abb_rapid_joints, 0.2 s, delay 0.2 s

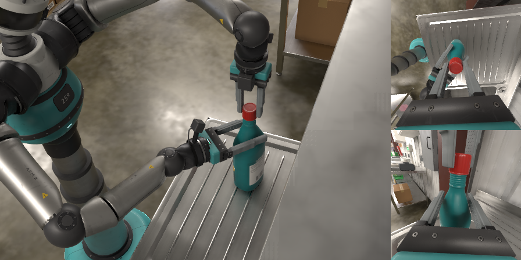R joints 60 25 -83 95 -27 -20 -89, 526 135 1095, 65 76 -7, 76 -65 0, 57. L joints 119 19 -122 59 -56 87 122, 516 124 1175, 0 0 -100, 100 0 0, 34. Torso joints 335. Camera 745 -570 1948, -32 58 -75, 91 40 -8
T_ROB_R: MoveAbsJ [60.1,25.4,-83.4,95.4,-27.3,-20.1,-88.8], vmax, fine, tool0;
T_ROB_R: g_MoveTo 57.3;
T_ROB_L: MoveAbsJ [118.8,18.5,-121.6,59.3,-55.6,87.1,122.3], vmax, fine, tool0;
T_ROB_L: g_MoveTo 34.4;
Set_torso [334.7];

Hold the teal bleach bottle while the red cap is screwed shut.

T_ROB_R: MoveAbsJ [60.1,25.4,-83.5,95.4,-27.2,-20.1,-88.8], vmax, fine, tool0;
T_ROB_R: g_MoveTo 47.7;
T_ROB_L: MoveAbsJ [118.3,19.1,-121.9,60.6,-56.1,85.8,122.8], vmax, fine, tool0;
T_ROB_L: g_MoveTo 0.0;
